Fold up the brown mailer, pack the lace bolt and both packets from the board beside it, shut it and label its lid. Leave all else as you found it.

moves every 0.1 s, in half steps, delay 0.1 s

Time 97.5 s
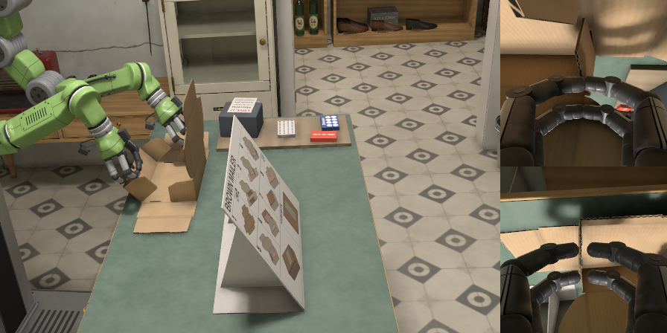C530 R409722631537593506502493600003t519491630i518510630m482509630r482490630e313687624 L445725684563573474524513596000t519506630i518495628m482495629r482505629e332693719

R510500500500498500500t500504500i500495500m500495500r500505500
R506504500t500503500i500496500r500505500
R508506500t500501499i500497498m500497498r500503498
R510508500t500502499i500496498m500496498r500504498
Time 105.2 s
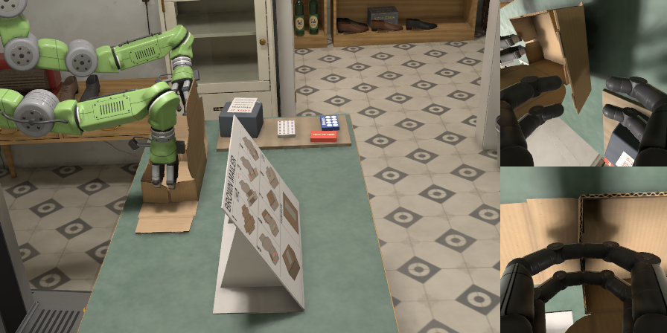C530 R430730630493599507504493600000t519495628i518505629m482505629r482495629e358671625 L439720714510566426518572567046t519531631i518469631m482469631r482531631e360675736

R496510500 L504578488490502500500
L497544448
L495506422502498498500
R496510498 L492490412502498496500
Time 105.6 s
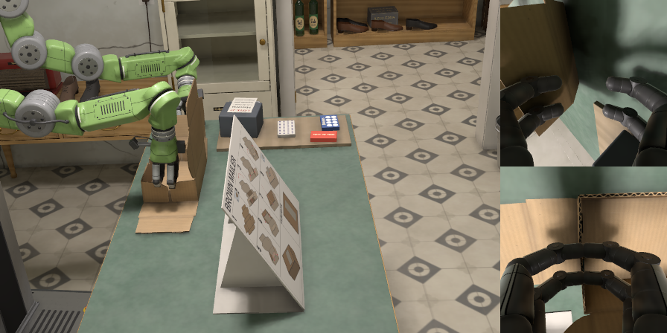C530 R430729630493599507505493600000t519495628i518505629m482505629r482495629e357671625 L439729706510562423519575563046t519531631i518469631m482469631r482531631e359680733

L492488416502500496500
L493486422502500494500
L495486430506498490500
L495488440512496488500
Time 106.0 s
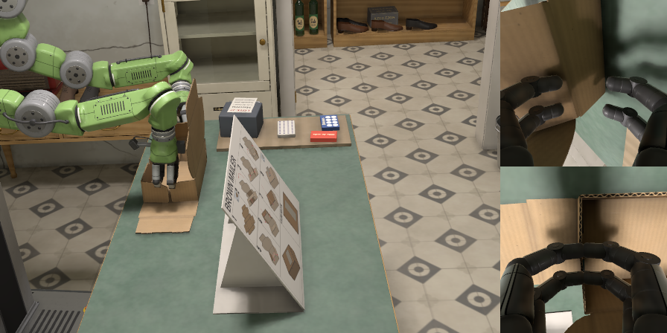C530 R430729630492599507504493600000t519495628i518505629m482505629r482495629e357671625 L438726689513564424522572565044t519531631i518471629m482469631r482531631e353682727

L495492452520494486500i500497501
L493498464526490484500i500495503
L494504476528488479500
L496510486530488479500i500495504
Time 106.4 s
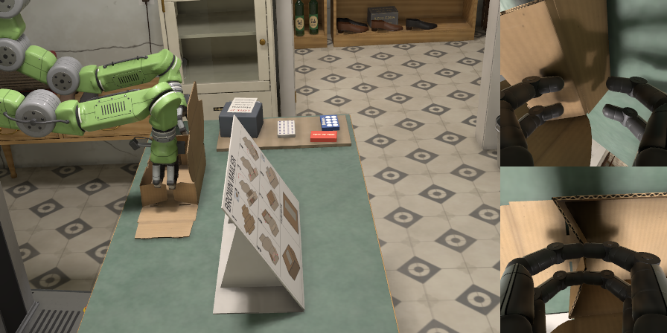C530 R430730630492599507505493600000t519495628i518505629m482505630r482495629e358671625 L438725682527573438526557578044t519531631i518470629m482469631r482531631e344685722

L496514490530486481500i500496503
Ri500479485 L498510492530484479500
L498504494526486482500i500500501
L498502498514492488500i500502499
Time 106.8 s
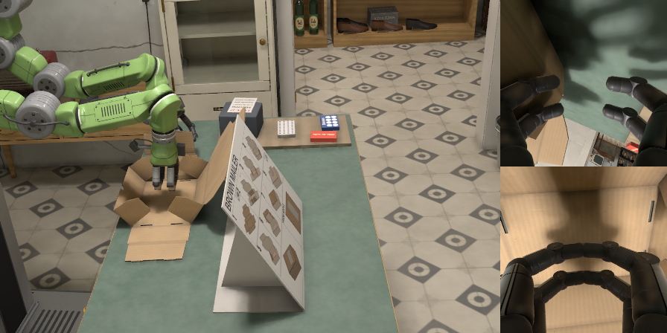C530 R430731630492599508505493600000t519495629i518505629m482505630r482495629e357671625 L438728681542580457524536590048t519531631i518467632m482469631r482531631e336687719

hold
hold
Ri500481485m500480484r500520485 L498500500
Rt500508494i500486490m500486489r500514490
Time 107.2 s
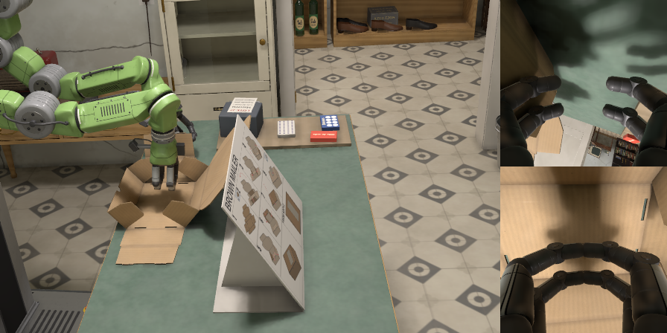C530 R430731630492599508505493600000t519495629i518505629m482505630r482495629e357671625 L438728681545580459523534591046t519531631i518468631m482469631r482531631e334688719

Rt500503497i500492494m500492494r500508494
Rt500499500i500499499m500498499r500501499 L496500500
Rt499498501i500501500m500500499r500499500 L494500502
Rm500500499
Ri500500499 L498498500
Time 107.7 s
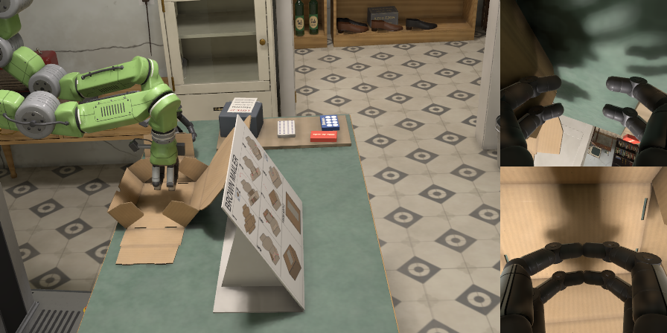C530 R430731630492599508505493600000t518492630i518506630m482506630r482493630e357671625 L438728681544580459523534591046t519531631i518468631m482469631r482531631e334688719

Rt500503498i500494496m500494496r500506496
Rt500509494i500486490m500486490r500514490 Lm500501500r500499500
Rt500512490i500482485m500481485r500518485 L498494510t500497500i500504500m500505500r500495500
Rt500507494i500488491m500487491r500513491 L498488522
Rt501503498i500495497m500493496r500507496 L500458522504498504500t500494500i500505500m500505500r500495500
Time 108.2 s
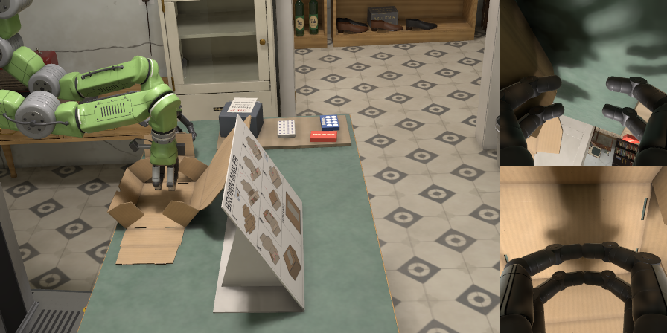C530 R430731630492599508505493600000t518494628i518504628m482505628r482494628e357671625 L438727682545580459523534591043t519529631i518470631m482472631r482529631e334687720

Rt501498501i500501501m500500501r500500501 L500424510510496508500i500505500m500505500r500495500
Rt500497501i500503501m500502501r500498501 L506414480518494514500t500496500i500505500m500505500r500495500
L511426446522492518500i500505500m500505500r500495500
Rt499500500i500501500m500499499r500500499 L515442420526490520500t500498500i500505500m500505500r500495500
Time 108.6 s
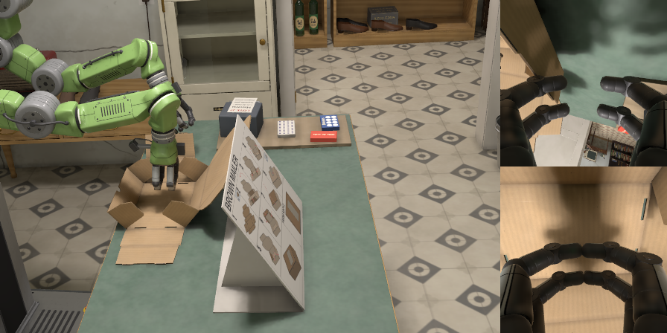C530 R429731630492599508505493600000t518491629i518507629m482507629r482492629e357671625 L439713682540586468518527595032t519524631i518476631m482477631r482523630e343679716

Rt500507496i500491494m500490493r500509493 L516454410526490520500t500497500i500505500m500505500r500495500
Rt500499502i500502502m500503502r500497502 L511468434518494512500t500497500i500505500m500505500r500495500
Rt500500503i500501503m500503503r500498503 L501484472508498504500t500496500i500505500m500505500r500495500
Rt500500502 Lt500496500i500505500m500505500r500495500
